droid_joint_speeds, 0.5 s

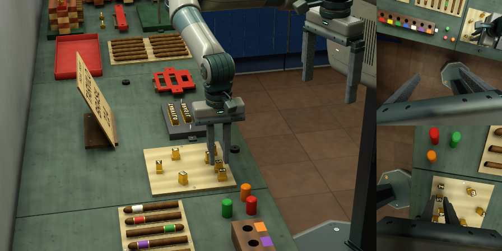R joints 96 15 -107 96 -85 74 11, 585 -3 49, 0 0 -100, 93 -36 0, 26. L joints 120 51 -89 120 119 -101 72, 460 250 325, 0 0 -100, 0 -100 0, 128. Torso joints 703. Base. Camera 1361 1184 921, -44 -76 -48, -86 51 -3

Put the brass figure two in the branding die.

[-0.01, 0.00, -0.01, 0.00, -0.01, -0.01, 0.00, 0.80, 0.00, 0.00, 0.00, 0.00, 0.00, 0.00, 0.00, 0.00, 0.000, 0.000, 0.000, 0.000]
